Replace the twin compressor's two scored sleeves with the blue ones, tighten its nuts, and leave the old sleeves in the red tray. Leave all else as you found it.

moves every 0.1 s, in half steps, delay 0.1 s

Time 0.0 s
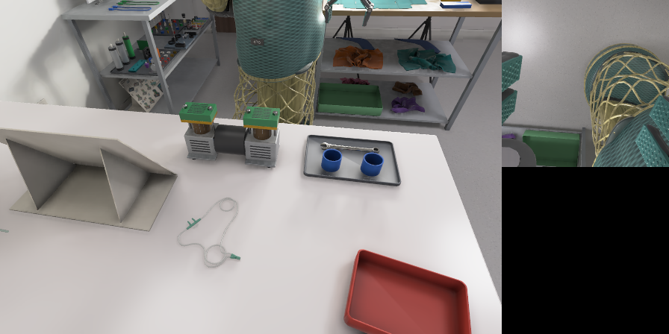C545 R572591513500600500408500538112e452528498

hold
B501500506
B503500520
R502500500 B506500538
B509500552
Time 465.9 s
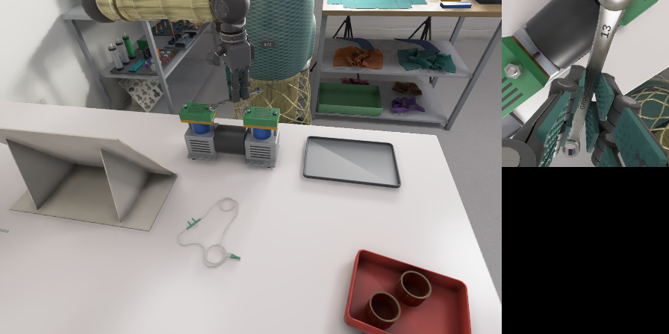C545 R481606430500600501459499591013e378559491

hold
hold
R499500504498494500500
R498500512498484500500
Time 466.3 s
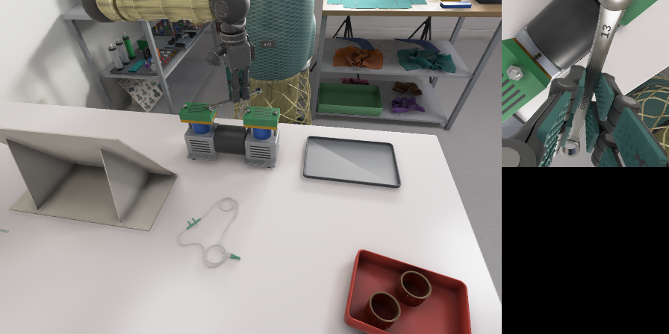C545 R481606430500600501458499591013e378559491

R505498519
R515492521500494500500
R513476520500494502500
R498462516500486500500e495492507
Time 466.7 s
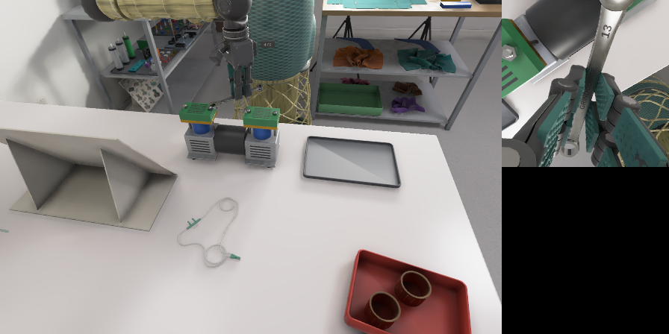C545 R483604434500600500452500588013e378557492

R461470514500462500500e470508522
R425490515502440500500e445524538
R411500514502430500500e436528547
R408500516500426500500e438530549
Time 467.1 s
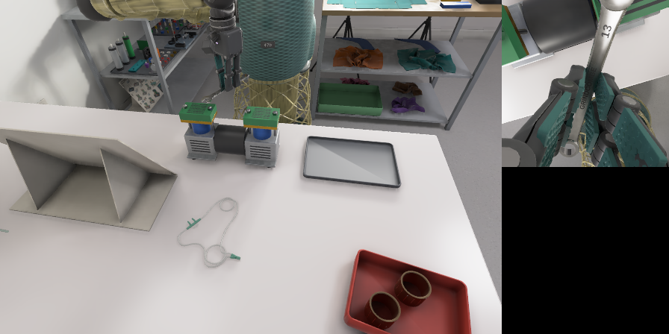C545 R469600437500600500422500562013e368561499

R410498516500426502500e439528551
R410500516500426502500e446530550
R411500514502426502500
R411498514502428502500e450506561
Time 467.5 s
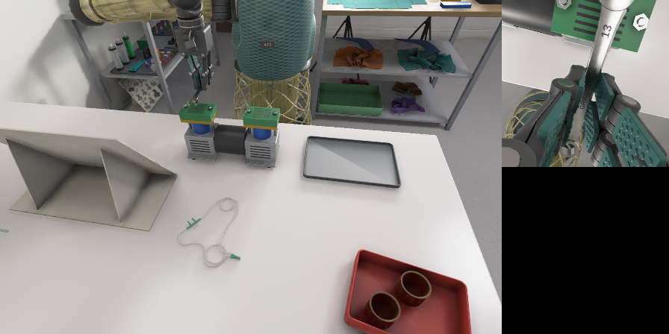C545 R449600440500600500401500510013e355567511

R413498515500428502500e451494567
R415498515500428500500e456504562
R421506514500432500500
R431512512500444502500
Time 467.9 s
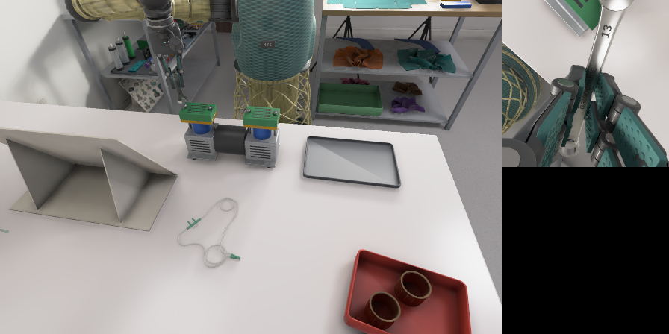C545 R430600444501600500409501458013e345569525

R458516508500464502500
R485518504
R498514500500496502500
hold
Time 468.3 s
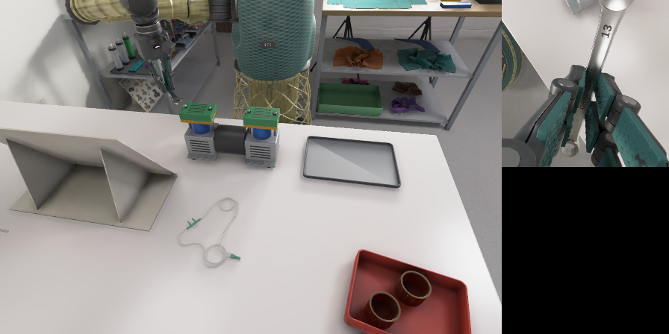C545 R424604445500600500418500443013e342571529

hold
hold
hold
R502504498500496500500
R503510494500492500500
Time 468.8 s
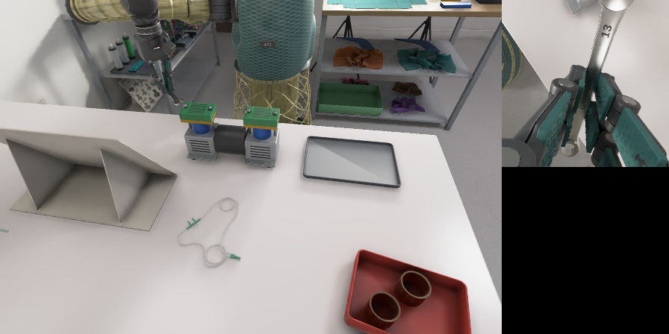C545 R424604445499600500418499442013e342571529

R505508493
R509502493
R513498492
R514498490
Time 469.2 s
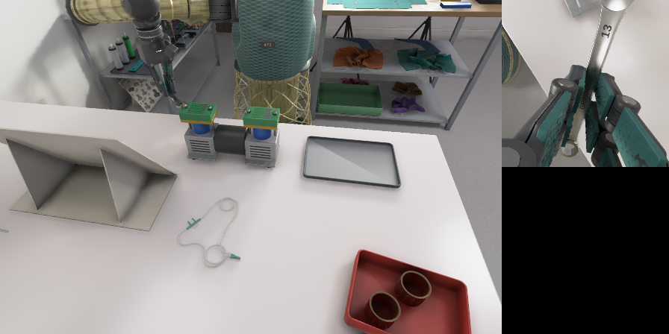C545 R426606443499600500420499440013e343572527

R511500492
R511500494
hold
hold
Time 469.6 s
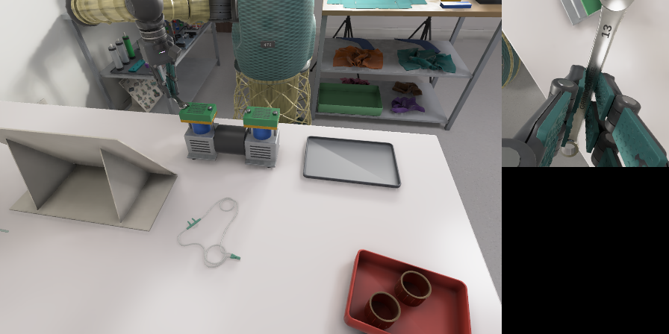C545 R428606441499600500420499440013e344571525

hold
R509498505500512498500
R519498511500526498500
R524498514500532500500e503502494
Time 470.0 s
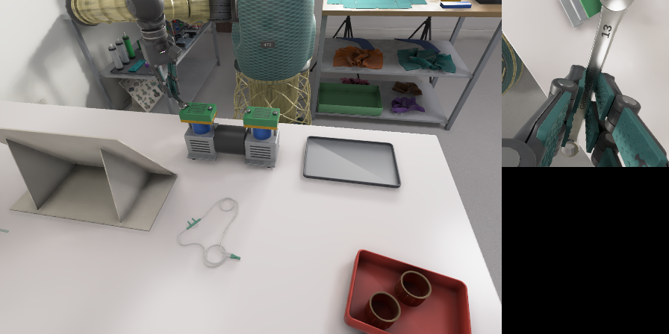C545 R430606443500600500414500449013e345570524

R524498512500532500500
R525498510500530498500
R525498510500530498500
R527498508500532498500
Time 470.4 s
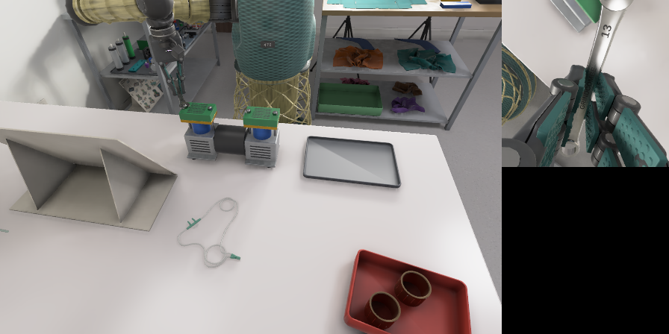C545 R435606445499600500404499470013e346570523

R527498508500532498500
R527498506500532498500
R528498504500532498500
R528498502500532498500
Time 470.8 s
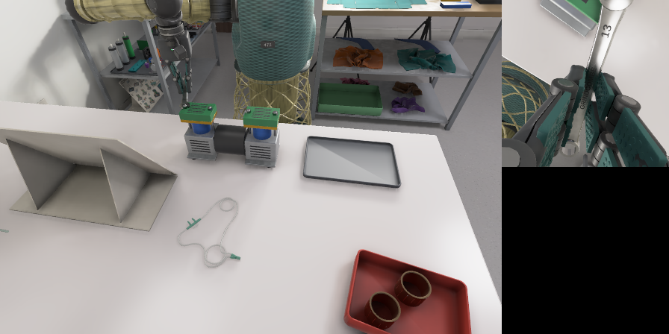C545 R440606446499600500400499495013e348567520

R526498500500530498500
R526498500500530498500
R529498498500532498500e513496484
R529498496498532500500e513498482
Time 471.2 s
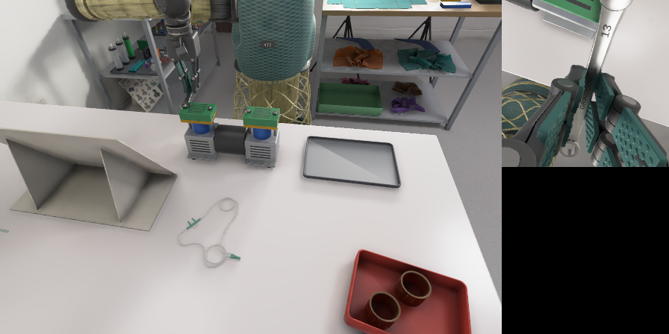C545 R446606446499600500402499518013e351566517

R527498494498532500500
R527498494500532498500
R528498492500532498500
R526498490498532498500
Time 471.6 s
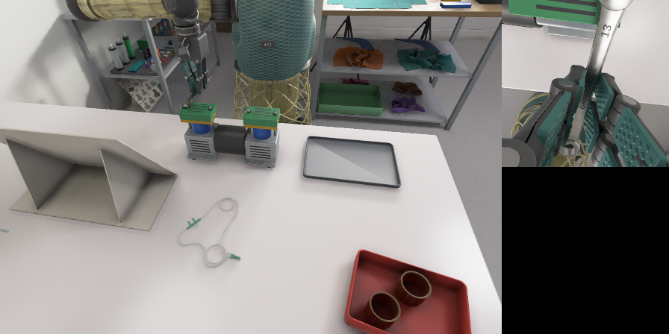C545 R451606444499600501409499541013e354564513

R526498490498532498500
R526498488498534498500
R526498486498534498500
R525498484498534498500
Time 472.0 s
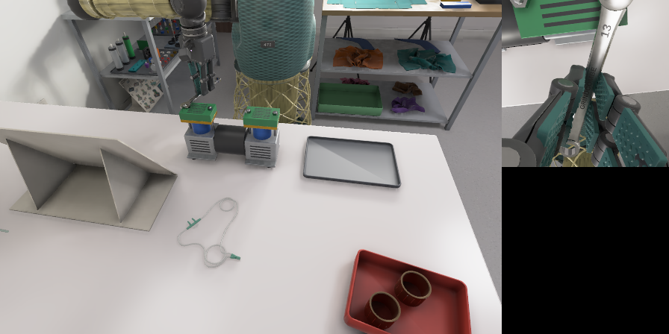C545 R456606442499600500421499561013e357561510

R523498483498534498500
R523498481498534498500
R521498481498534498500e517498482
R521498479498534500500
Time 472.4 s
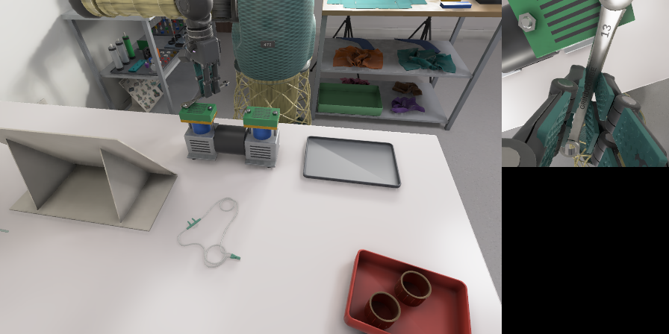C545 R459606438499600501438499578013e361560506

R520498479498532500500
R515498484498526498500
R510498489498516498500
hold
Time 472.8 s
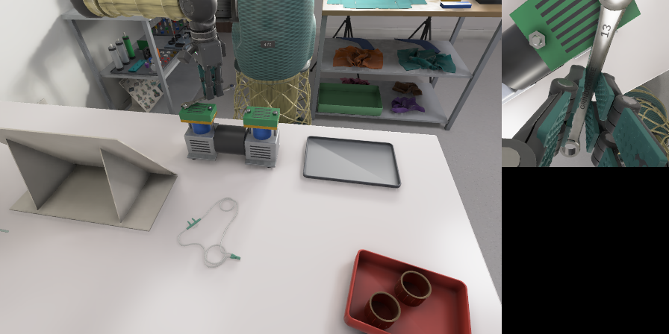C545 R462606435499600501451499587013e364558504

hold
hold
R499498504498492500500
R498498514498482500500
R505498521500484500500
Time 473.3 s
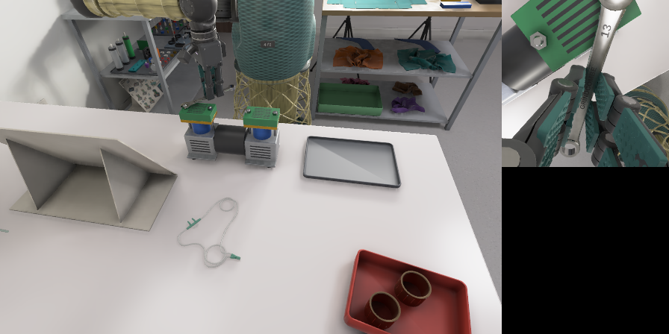C545 R461606436500600500448500586013e363559505

R513496522
R520478517
R527462510500502500500
R559470495500510500500e539482468
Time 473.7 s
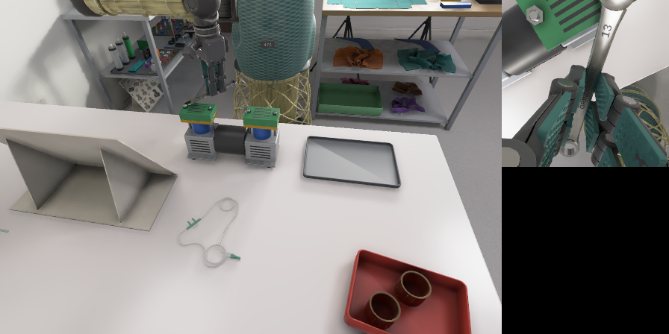C545 R464602440500600500444500583013e364556504

R594488480500518500500
R612498469500520500500
R616496472498520500500
R613498473498522498500e594484440
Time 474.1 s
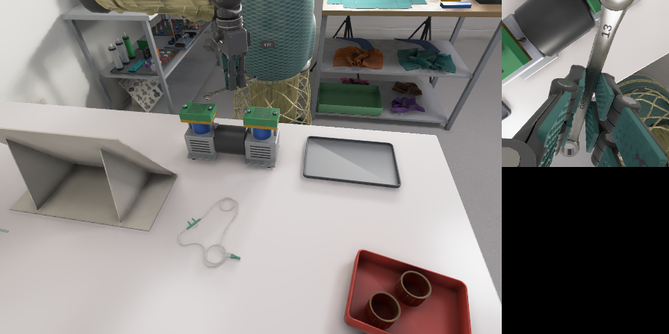C545 R485600435499600501455499589013e382550491

R614500471498522498500e596488444
R614502469500522498500e599486449
R614498471498520500500e602486453
R614498471498520500500
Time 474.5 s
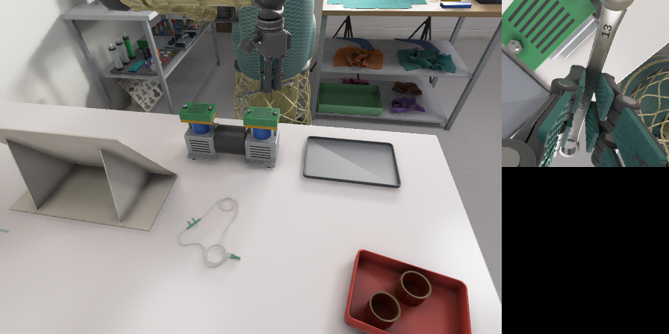C545 R510600429500600501471499596013e404548479

R612502471498522500500
R608508470498522500500
R603520474498522500500
R591546476498522498500
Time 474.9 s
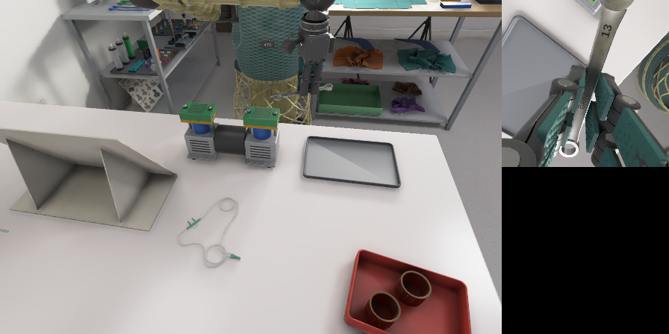C545 R534601423499600501487499599013e427546472

R578572478498522498500
R570588481498522498500
R568592482498522500500
R566594482498520500500
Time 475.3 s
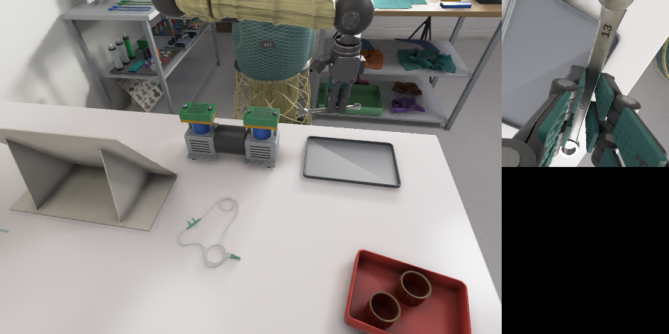C545 R551617418500600501504499600013e444554467

R564594482498520500500
R555594482498518500500
R545588487498514498500
R523562494498510498500
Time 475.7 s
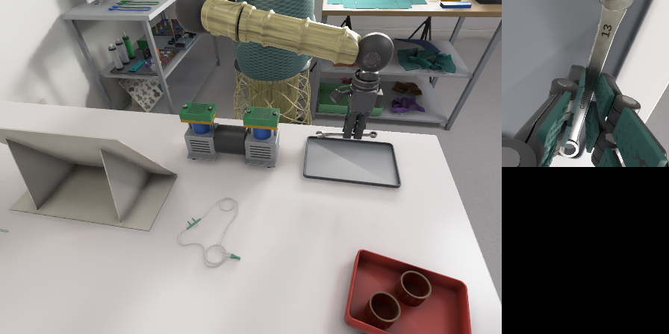C545 R565637415499600501518499598013e457565463

R504532499498504500500
R496514499498500500500
R498510500
R500506498
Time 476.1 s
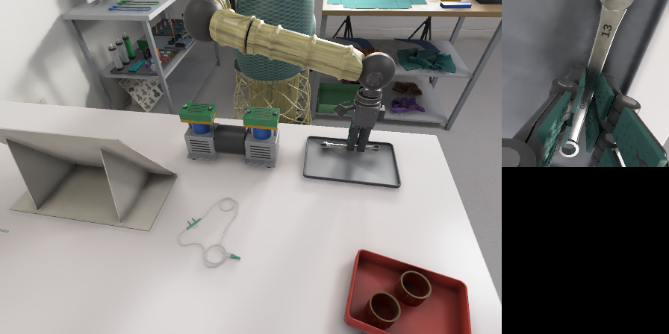C545 R566644414500600500520500598013e458567463

hold
R500502500
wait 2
R500500500
R500498500
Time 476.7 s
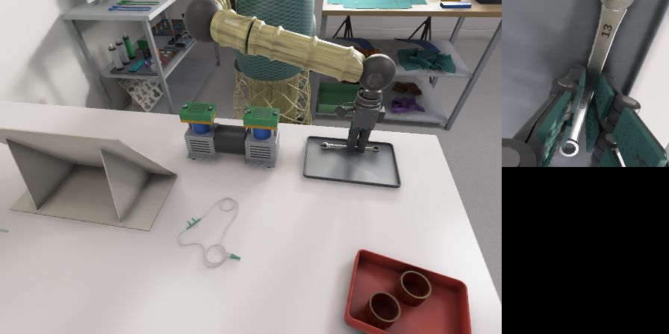C545 R567645414499600500520500598013e458567463

hold
R500498500500500500512
R500500500500500500500
hold
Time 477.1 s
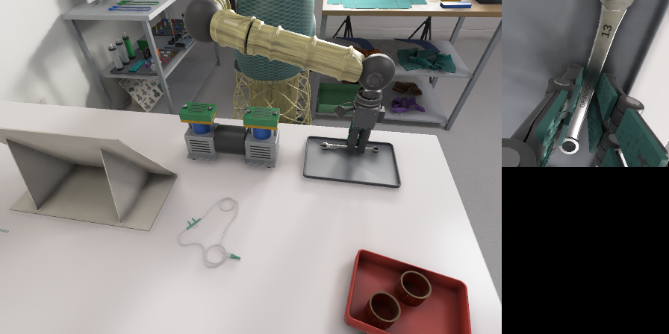C545 R567644414500600500520500598025e458567463

hold
R500496500
R500486500
R500472500500500500540
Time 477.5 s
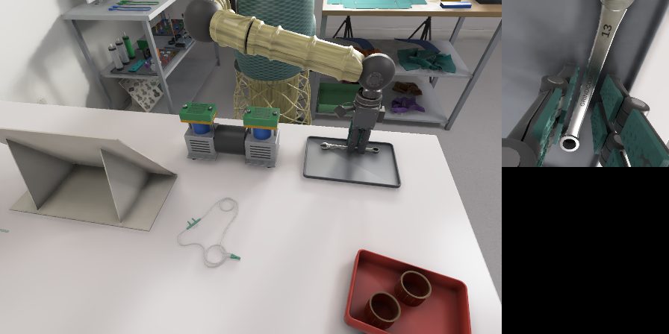C545 R567643414500600500520500598025e458566463

R500442500500500500540
R500412500500500500540
R500396502500500500540
R500398502500500500523
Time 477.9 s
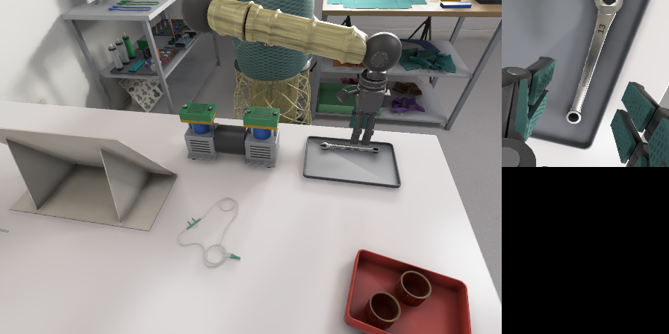C545 R566626414500600500520500598079e457558465

R500404500
R500416500
R502440500
R502464500
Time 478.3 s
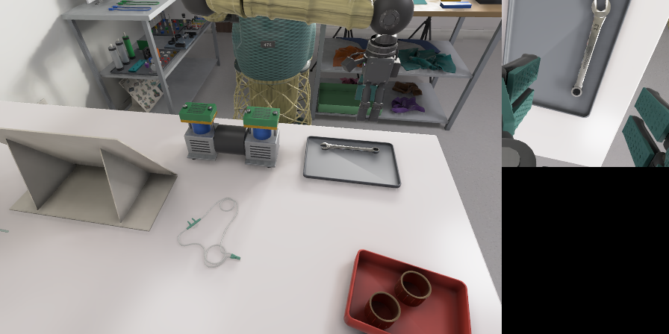C545 R566608414500600500520500598090e458549468

R500484500
hold
hold
hold
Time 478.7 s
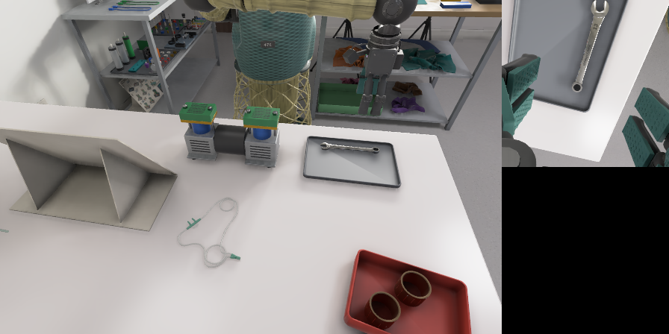C545 R566606414500600500520500598090e458548468

hold
hold
hold
hold
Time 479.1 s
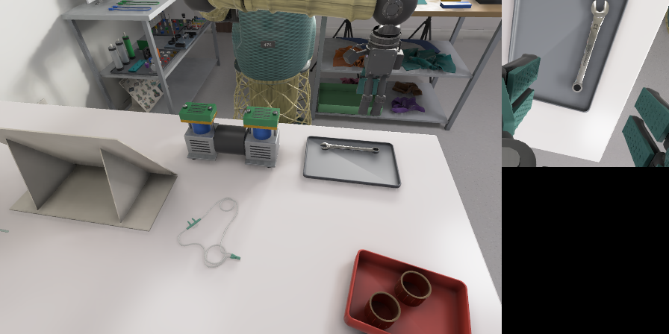C545 R566606414500600500520500598090e458548468

hold
hold
hold
hold
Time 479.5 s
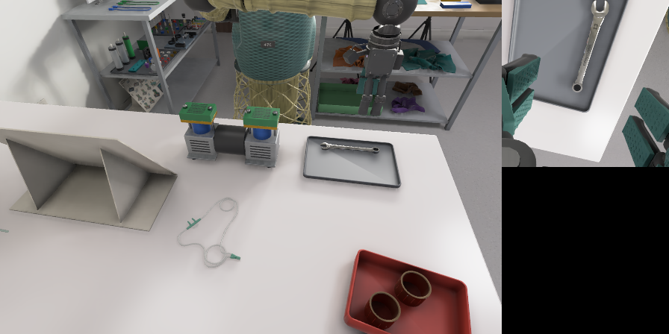C545 R566606414500600500520500598090e458548468

done
